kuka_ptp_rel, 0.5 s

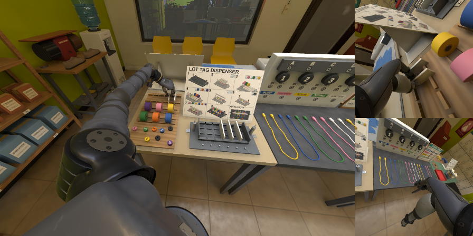R joints 110 55 -72 103 -99 96 -133, 532 -256 365, 0 0 -100, 100 0 0, 96, tips 15 -12 123, 21 106 124, 4 106 125, -13 107 122, -28 104 102. L joints 53 63 -36 43 100 -75 -87, 560 612 47, 16 13 -98, -63 77 0, 0, tips 15 -41 124, 17 -56 125, 5 -56 125, -9 -40 59, -20 -38 55. Torso joints 627. Base. Head 46 45. Camera 106 58 540, 49 50 -71, 72 -70 0

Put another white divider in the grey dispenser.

L: PTP_REL {A1 5.13, A2 3.62, A3 0.80, A4 6.88, A5 -2.39, A6 -5.77, A7 7.71}
